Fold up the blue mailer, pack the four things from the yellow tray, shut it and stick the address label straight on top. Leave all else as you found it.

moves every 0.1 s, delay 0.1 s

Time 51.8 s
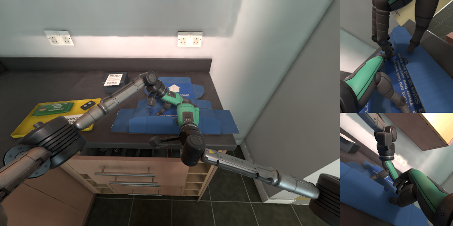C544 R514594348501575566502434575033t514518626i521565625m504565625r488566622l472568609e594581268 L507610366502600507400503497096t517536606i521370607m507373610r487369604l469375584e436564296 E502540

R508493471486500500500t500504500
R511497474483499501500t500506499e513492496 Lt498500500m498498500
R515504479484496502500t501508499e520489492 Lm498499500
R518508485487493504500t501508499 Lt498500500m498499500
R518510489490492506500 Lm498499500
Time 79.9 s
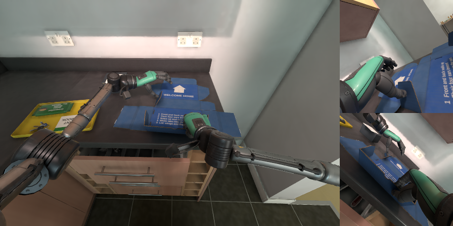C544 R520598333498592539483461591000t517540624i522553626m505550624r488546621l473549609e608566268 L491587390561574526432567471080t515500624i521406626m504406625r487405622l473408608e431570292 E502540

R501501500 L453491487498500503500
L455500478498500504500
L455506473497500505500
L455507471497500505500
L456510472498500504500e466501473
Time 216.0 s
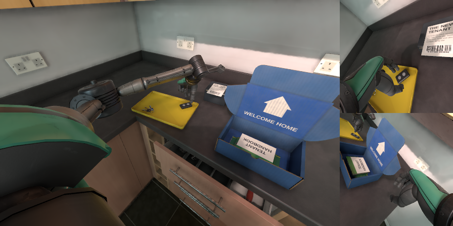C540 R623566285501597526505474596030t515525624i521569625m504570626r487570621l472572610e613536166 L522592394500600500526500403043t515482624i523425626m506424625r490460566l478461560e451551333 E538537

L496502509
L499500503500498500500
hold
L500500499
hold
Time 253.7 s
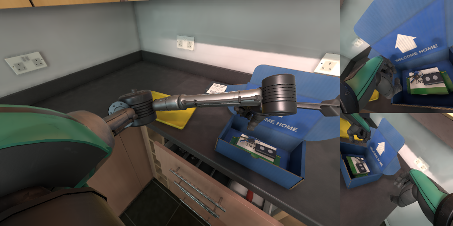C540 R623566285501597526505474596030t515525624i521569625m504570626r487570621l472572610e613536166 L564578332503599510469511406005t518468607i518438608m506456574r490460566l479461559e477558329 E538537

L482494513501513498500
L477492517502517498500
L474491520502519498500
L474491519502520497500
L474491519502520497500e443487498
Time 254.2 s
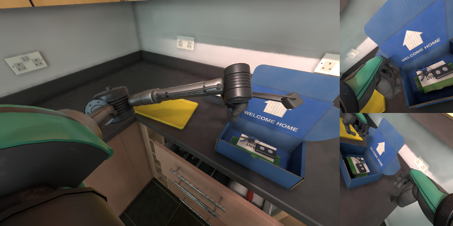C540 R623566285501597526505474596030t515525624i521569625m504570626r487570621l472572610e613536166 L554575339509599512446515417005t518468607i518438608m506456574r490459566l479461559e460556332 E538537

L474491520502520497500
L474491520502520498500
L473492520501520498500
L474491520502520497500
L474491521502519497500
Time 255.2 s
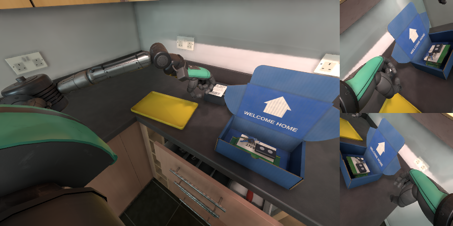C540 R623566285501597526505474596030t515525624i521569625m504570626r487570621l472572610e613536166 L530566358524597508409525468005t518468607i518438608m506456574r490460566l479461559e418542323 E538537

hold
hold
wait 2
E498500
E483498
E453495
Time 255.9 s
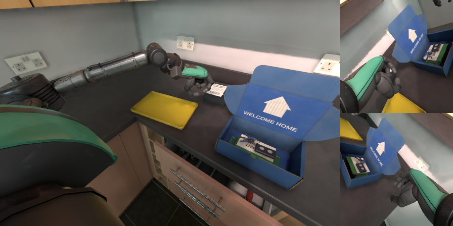C540 R623566286501597526504474596030t515525624i521569625m504570626r487570621l472572610e613536166 L528566359525596508408526472005t518468607i518438608m506456574r490460566l479461559e416541322 E538537

E418492
E387489
E372487
E374488
E395490
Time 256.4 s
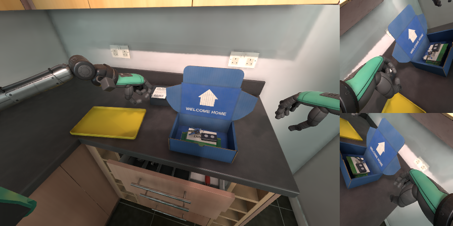C538 R584567333490597524461474588030t515525624i521569625m504570626r487570621l472572610e629537222 L467567357519597518430526433005t518468607i518438608m506456574r490460566l479461559e383541273 E512535

E430493
hold
hold
hold
hold
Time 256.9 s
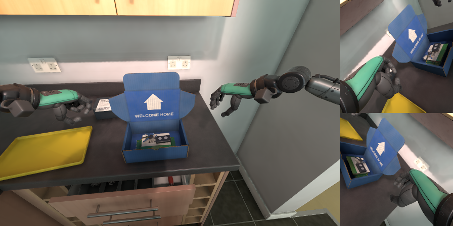C536 R549568352483597520436474572030t515525624i521569625m504570626r487570621l472572610e625538260 L430567340512597523454526415005t518468607i518438608m506456574r490460566l479461559e375542235 E494533

hold
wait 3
Re499508501
Re498513502
Re498513502
Re498512501
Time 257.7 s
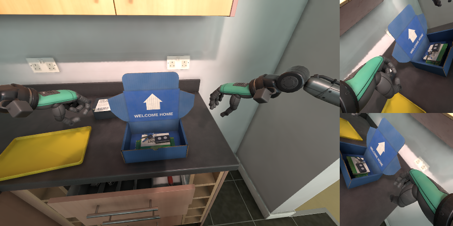C536 R549568352483597519436474572030t515525624i521569625m504570626r487570621l472572610e625540261 L429567339512597523454526415005t518468607i518438608m506456574r490460566l479461559e375542234 E494533

Re497515502
R500499500e496516503
R499500500e496519502
Re495521502
Re494519503 L500499500
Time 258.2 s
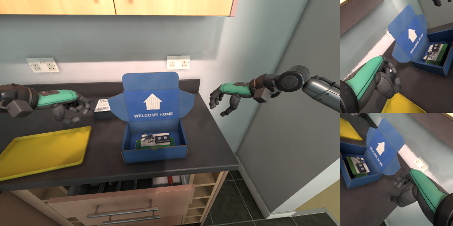C536 R548567352483597519436474572030t515525624i521569625m504570626r487570621l472572610e623548262 L429567339512597523454526415005t518468607i518438608m506456574r490460566l479461559e375542234 E494533

hold
hold
hold
Li500499501
Lt500506507i499493509m499500508
Lt500520516i498479516m498494527
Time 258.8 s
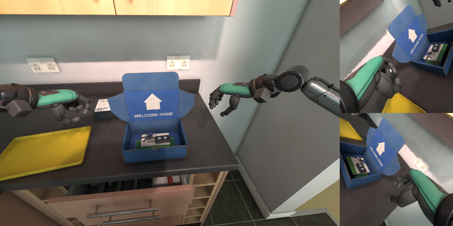C536 R548567352483597519436474572030t515525624i521569625m504570626r487570621l472572610e622552262 L429567339512597523454526415006t518468607i518437609m506456574r490460566l479461559e375542234 E494533

Lt501535516i504465514m498468545
Lt500535508i504466505m497446539
Lt498523501i505483501m501448521
Lt497511498i504493499m504471503
Li503498500m503487500
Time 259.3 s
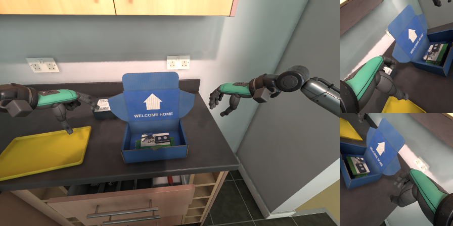C536 R548567352483597519436474572030t515525624i521569625m504570626r487570621l472572610e622552262 L429567339512597523454526415096t517510624i521396625m504402626r490460566l479461559e375542234 E494533

hold
hold
Lm500499500
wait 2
Rt500499500i500502500
Rt500492502i500510502m500505501r500496498l500499500
Rt500480502i501523502m500516502r501482488l503488496
Rt500470500i502527500m501528501r502470467l506474483
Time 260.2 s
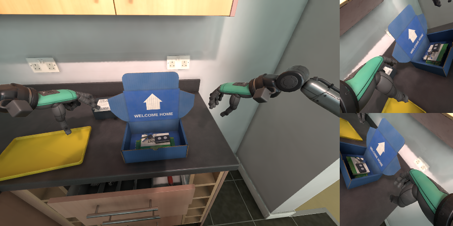C536 R548567352483597519436474572034t515522625i521573626m504571626r487569621l472572610e622552262 L429567339512597523454526415096t516512623i524396625m506394625r490460566l479461559e375542234 E494533

Rt500473497i502522498m502529499r502476457l506469461
Rt500483497i501514497m502520498r501491464l502481459
Rm501509498r500501482l500496473
Rr501500494l500501489
Rr501500498l501501496
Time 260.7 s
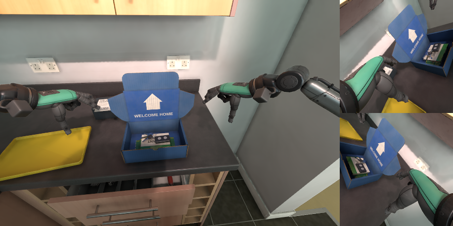C536 R548567352483597519436474572096t515489623i523604625m506605626r490540571l478538564e622552262 L429567339512597523454526415096t516512623i524396625m506394625r490460566l479461559e375542234 E494533

Rr500500496
hold
Rr500500498l500500499
Rt500502501i500499500 Lt500498501i500501500
R499499500502498499500t500509501i500494501m500494500 L501499500501502501500t499489502i500506501m500506500
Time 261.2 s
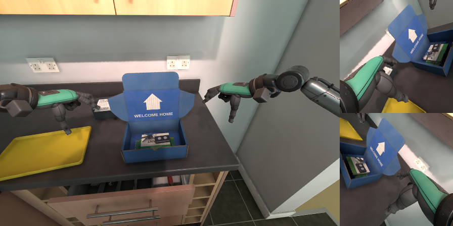C536 R548567352483597519436474572096t515488623i523605624m506606625r490540566l479539560e622552262 L429567339512597523454526415096t516512623i523396625m506394625r490460566l479461559e375542234 E494533

R498499500504496499500i500493501m500488500 L503499501503504502500t500490501i500509500m500512500
R495498500506492498500t500506501i500494501 L505498502505507503500
R492498500509489497500i500495500m500495500 L508498502508511505500t500497500i500498498m500505500
R490497501511486497500 L509498503510514506500i500497499m500500499
R490498501512485496500 L510498503511515506500i500501500m500501500
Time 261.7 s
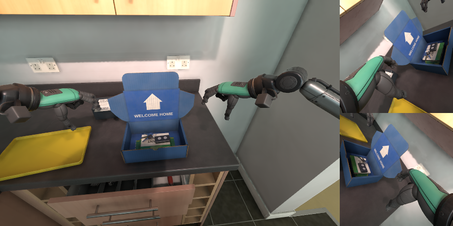C536 R546567353484595527427470561082t515498626i523595626m506595625r490540566l479539559e621553263 L432566340510595530442530424082t515501624i523404625m506405625r490460566l479461559e375543235 E494533

R490498501512485496500t500500499 L509497503511515506500
R490498501513485496500t500499500 L509497503511515507500
R490497501512485497500t500508501i500495500m500495500r500501499l500500499 L509498503511515507500
R490498501512486497500t500502500i501500500m500499500r500501500l501500500 L509498503511514507500
R490498501512486496500t500506501i500497501m500497500r500500499 L509498503511514506500e501502504
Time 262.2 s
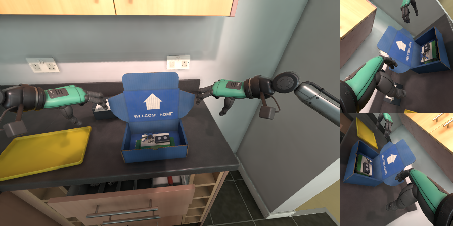C536 R541565354481589542412465532076t515501625i523592625m506592625r490540566l479539559e620556264 L436565343509589545421534449080t515500625i523406625m506406625r490460566l479461559e376545236 E494533

R491498501512485496500t500498499i500502500m500502500r500500501l500500501 L509498504511515506500
R491497501512485496500m500502500 L509498504511515507500
R491497501512485496500 L509498503511515507500
R491498501513485496500 L509498503511515506500
R491498502513485496500 L508498504511515506500
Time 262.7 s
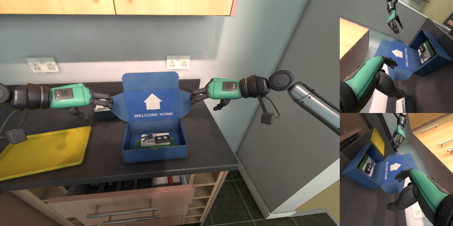C536 R536564355475580555405469501079t515500625i524594626m506594625r490540567l479539560e617560267 L441564345513580559408531477080t515500625i523406625m506406625r490460566l479461559e377547239 E494533

R490499502512485496500 L509498504511515507500
R490498502512485496500 L508498504511514507500
R491498501512485496500 L508498503511514507500
R491498502512486497500 L508498504511515506500
R490498509511487497500 L509498511510514506500
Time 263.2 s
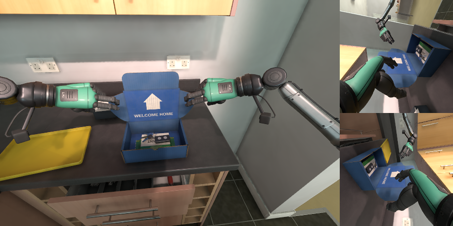C536 R531563356464569563407479470080t515499624i524594626m506594625r490540567l479539560e612564271 L446562347520569569403521507080t515500625i523406625m506406625r490460566l479461559e379551244 E494533

R487499521509489497500 L509499523508511505500
R483499529506493498500 L511499532505506504500
R478499530 L514501535e519504533
R477499521500501499500 L518500526
R478499508 L520498513501499500500
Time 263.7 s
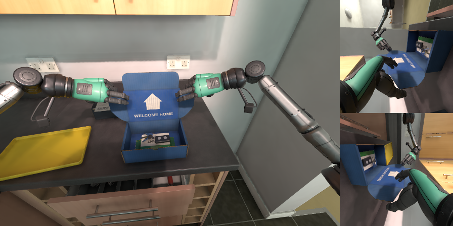C536 R522562367458564565411486456080t515499624i523594626m506594625r490540567l479539560e601566282 L452562360526564572403514522080t515500625i523406625m506406625r490460566l479461559e387556257 E494533

R484499499501502500500 L516498502
R492499496 L509499498l500500501
R498500498
hold
Rt501501500 Lt502497501
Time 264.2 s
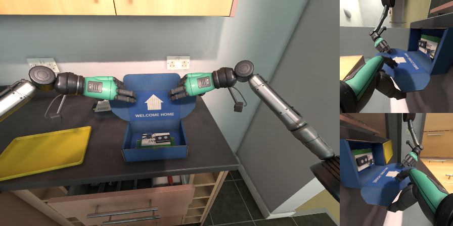C536 R516562368460563566410487458080t514499624i523594626m506594625r490540567l479539560e597566285 L457562362525563573403514521082t514503624i523406625m506406625r490460566l478461560e390557262 E494533

Lt502496501
hold
R500500499499502500500t502502501l500500499 L502500499500497500500t503496500
R501500496499505500500 L504500498500494500500
R501500493500508500500 L506500495500492499500t503496500
R502500492500509500500t502502500 L506501494500490499500
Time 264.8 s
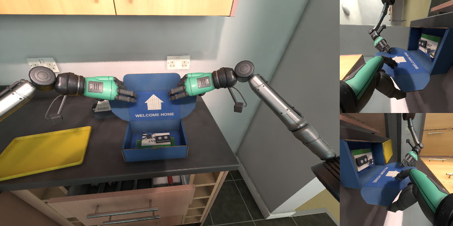C536 R517562368461564567409486461080t514499624i523594626m506594625r490540567l479539559e598566284 L457562362522564574402513518080t514501624i523406625m507406625r490460566l478461560e389556261 E494533

R501500492500510501500 L505501494500489500500m499499500
R499500493500511501500l500500501 L505501495500488500500t503497501
R498501494500511500500 L505501496500488500500
R497502495500511500500t503502500 L505502496500488499500
R497502495500511500500r500500499 L505503496500488499500t504497501
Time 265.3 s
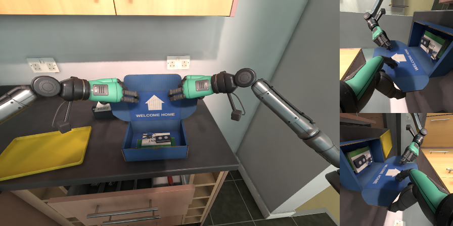C536 R517562365474564573404486477080t514499624i523594626m506594625r490540567l478539560e603566280 L459562359508564577401513500079t514500624i523406625m507406625r490460566l478461560e386554258 E494533

R496502495500511500500 L506504496500488500500t504498501
R496503495500512500500t504501501 L507505497500488500500
R495504496500512500500 L508506498499488500500
R495505496500511500500m500501500e499503499 L508507498499488500500m499498501
R494507497499511501500e496504501 L509508499500488500500t506499501m499497501
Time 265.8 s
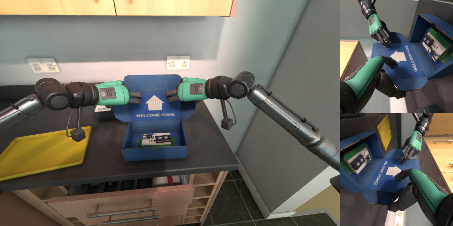C536 R516563362488563577401487496079t514500624i523594626m506594625r490540566l478539560e604567279 L461563357493563577403513480079t513500625i523406625m506407625r490460566l478461560e386555258 E494533

R493508498499511501500t505501500 L511510500500488499500t506499500e508509508
R491508498500511500500 L513510500500488499500t506499500m499496500
R489508497500511500500t506501501 L515507500500488499500t502499500m500500499
R488507496500512501500 L516506499500490500500t498495501i500503501m500504500r500500499l501499499
R487507495500511501500t504502501 L512504499500493500500t498490501i500505501m501506500r500500497l501500497
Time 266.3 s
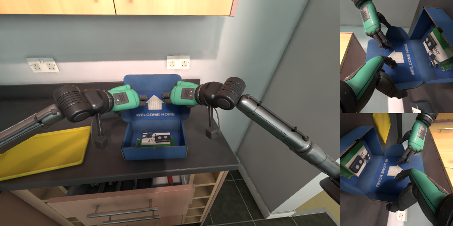C536 R513566360503564577402487514081t516499624i523594626m507594625r490540566l478539560e600570280 L466567356478564574409514461081t518501624i523406625m506405625r490460566l478461560e391559262 E494533

R486507496500509500500 Lt498499500i500499500m501499500r500500501l501500500
R488504497500506500500t501503500 Lt500503499l500500501
R493502499t499503500 Lt500505499r500500502
R498500500501501500500
Rt498502500 L501500500
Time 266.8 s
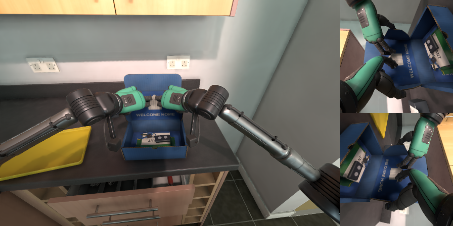C536 R508568358512564576405486527080t518500625i523594626m506595625r490540566l478539560e593575282 L469568355474564572411514456081t514502624i523406626m507406625r490460566l479461560e394561264 E494533

Lt501499500
Rt499501500
Rt499501500m500499500 Lt502498501i500499500m500501500
R499500499500501500500t499500500i500495500m500494500 L501500500t501498501i500505500m500506500
R499500498500503500500t499500500i500489500m500488500 L503501501i500510500m500512500
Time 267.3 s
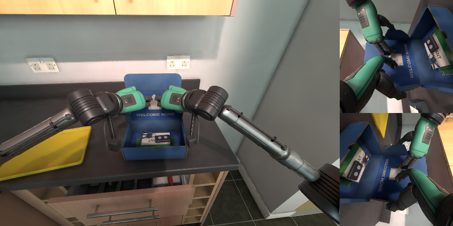C536 R508568358513563576405486527079t516500624i523594626m506594625r490540566l478539560e593575282 L469568355474564572411514456082t514503624i523406626m507406625r490460566l479461560e394561264 E494533

R498501498500504500500i500489500m500488500 L505501502t501499500i500510500m500512500
R497501498500505500500t500505500i500501500m500501500l500500499 L505502502i500509500m500505500
R497501498500505500500t501518500i500499500m500499499r500500498l501500498 L504501502i500503500m500503500
R496500498500504500500t502531498i499492500m500492498r500500497l501500497 L503501501500499500500t501496501i500499500m500501500
R497500499500504500500t503536495i499485499m499486497r500500497 L502500501501498500500t501486501i500502499m500506499r500500498l500500499
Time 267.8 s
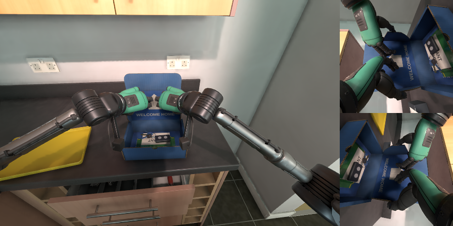C536 R507569358518563575407486534061t514509625i523585626m506584625r490540565l479539559e590576283 L471569356474564572411514456070t514504624i523418626m507418625r490460566l479461560e395562266 E494533

R497500500500505500500r500500497l501500497 L502500500501497500500t501472501i500510499m499511498r500500497l500500497
R502499496t500487501i501504500m500504502r500500502l500500502 L496499496t503461497i499516498m499516496r500500497l501500497
R511498490t499475503 L489498489t503468495i499513498r500500497l501499497
R521497484498502502500t499474502r499501503 L481496482498498497500t500507499i501492501m501490502r500500502l500500502
R526496479494504507500t499485500r499500502 L479495476495496492500t499521501r500500502l500500502
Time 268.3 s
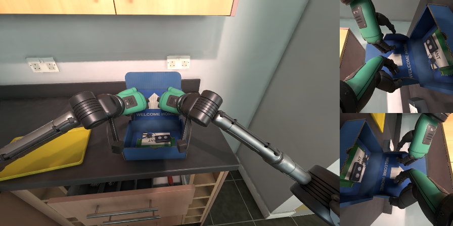C536 R509569355522564574409486539051t515513625i524579625m506579625r490540565l479539559e590577282 L469569353472563572413514453018t516467622i522433624m506435622r490460562l479460556e395563264 E494533

R525495478491506511500t500498500r500500501l500500501 L478495476492494488500t499524501
R522495480489507513500t500506500 L480495478490493485500t500508500i500497500r500500502l500500501
R519496482488507514500t500508500 L482496481489492484500t500499500
R518496483487508515500 L482497481489492484500l500500501
R518497486487508515500 L483497484489493484500
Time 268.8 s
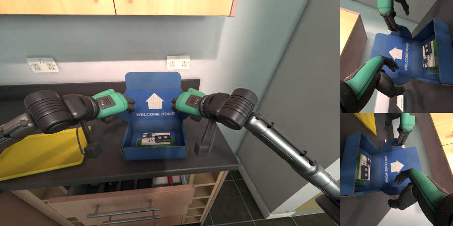C536 R520567344513579560418475551054t515512625i524580625m506580625r490540566l479539560e599577275 L459567342481579559423526441054t515488624i524420625m507420625r490460566l479461559e385559253 E494533

R518497490488508515500t500501500 L483497488489493484500
R517498497488507515500 L483498495489492484500
R517499504488507515500 L483499502489492484500
R516500508487508514500 L483500507489492484500
R516500510487508514500 L483501508489493484500
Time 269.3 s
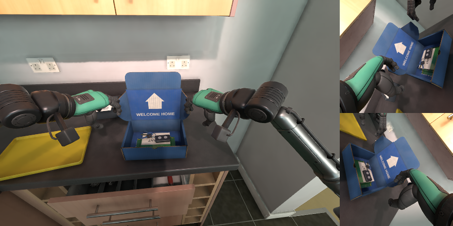C536 R528567341497591541434467567052t515513624i524580625m506580625r490540566l479539560e604579268 L451566338499591541440533427052t515487624i524420625m507420625r490460566l479461559e380554244 E494533

R515500509488507515500 L483500508490493484500
R516500509488507515500 L483500507490492484500
R516500508488508515500 L483500507490492484500
R516500508488508515500 L483501506489493484500
R516501509488508514500 L483501507489493484500e498496496
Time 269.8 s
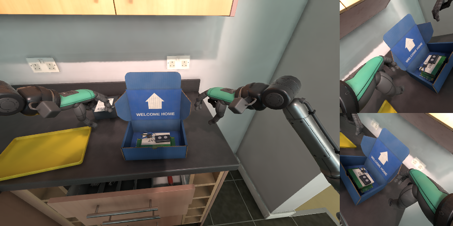C536 R535567344476594523453468582052t515513624i524580625m506580625r490540566l479539560e604581265 L443567341522594525460532414052t515487624i524420625m507420625r490460566l479461559e378552241 E494533

R516501509488507514500 L483501507490492484500
R514501511488507514500 L485502509490492484500
R509502514488508515500 L490503513490493484500
R502503519488508515500 L496503519489493484500
R497504524489508515500 L502504524489492485500
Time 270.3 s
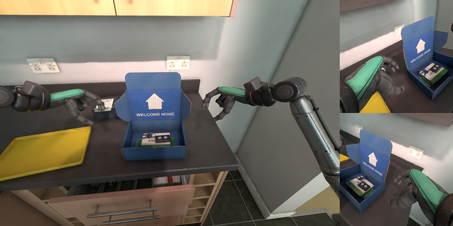C536 R541568350453588508472477593052t515513624i524580625m506580625r490540566l479539560e602584264 L437568346546588513480524405052t515487624i524420625m507420625r490460566l479461559e379553241 E494533

R493505526489507515500 L505505526490492485500
R493505526488508515500 L506506526490492484500
R493505525488508514500 L505505525490493484500
R493504525489508514500 L505505525490493484500
R493504522490506513500 L504505522491493487500
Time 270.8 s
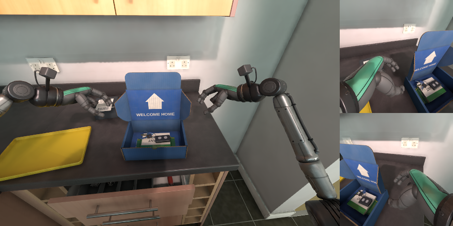C536 R537570362432574498489492599052t515513624i524580625m506580625r490540566l479539560e594585271 L440569358568573504497509400052t515487624i524420625m507420625r490460566l479461559e385560252 E494533

R495503516492505510500 L504504517493494490500
R497502509496503505500 L503502509497497494500
R499500503499502502500 L501500503499499498500
hold
hold
